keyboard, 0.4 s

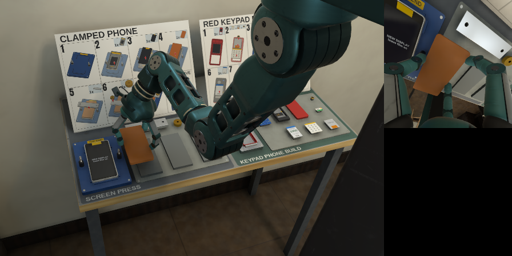R -101 766 796, 1 100 0, 94 -1 34, 83, tips 0 -57 152, 41 23 153, -40 23 153. Base. Camera 818, 4 67 74, 100 -7 0

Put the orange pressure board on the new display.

> a76 r2 s24 x15 index 1 0 0 middle -1 0 0
